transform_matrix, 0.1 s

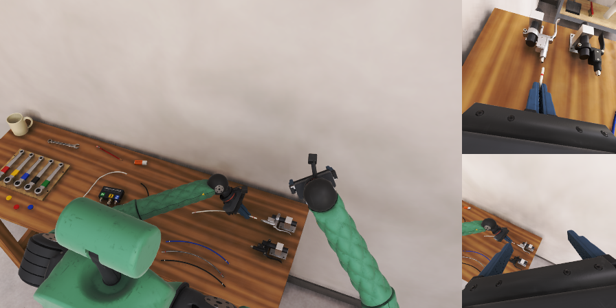R 614 -353 1419, 74 23 -63, 52 -79 33, 110. L 723 -118 899, 1 -64 -77, -100 -1 0, 4. Camera -238 -424 2480, 60 24 -76, 37 -93 0
right matrix: 0.419 0.521 0.744 0.614 0.569 -0.789 0.232 -0.353 0.708 0.326 -0.627 1.419; gripper: 0.110
left matrix: 0.010 -1.000 0.008 0.723 -0.768 -0.013 -0.641 -0.118 0.641 0.001 -0.768 0.899; gripper: 0.004

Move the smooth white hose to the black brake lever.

right matrix: 0.418 0.520 0.745 0.614 0.569 -0.789 0.231 -0.354 0.708 0.327 -0.626 1.418
left matrix: 0.010 -1.000 0.006 0.699 -0.768 -0.011 -0.640 -0.118 0.640 0.001 -0.768 0.929; gripper: 0.000
